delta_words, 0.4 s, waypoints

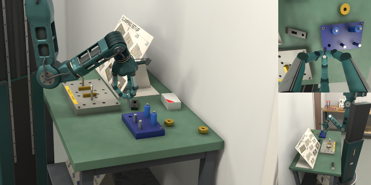R -19 681 1621, 12 99 3, -26 6 -96, 6, tips 0 -12 151, 10 6 150, -9 5 150. Base. Camera 787, 1 38 92, 100 -3 0

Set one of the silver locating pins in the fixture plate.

R left 84 up 15 away 122 tipaway 14 ccw 9 tipright 17 open 1t500518489i478487483m521488484 B500500500
